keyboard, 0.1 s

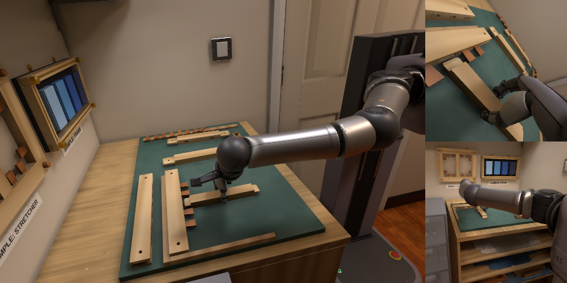R -8 421 493, 0 100 -1, -20 1 98, 25, tips 12 18 105, 19 55 105, 5 56 105, -8 36 47. Base. Camera 449, -4 46 88, 100 8 0

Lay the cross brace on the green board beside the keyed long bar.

> x14
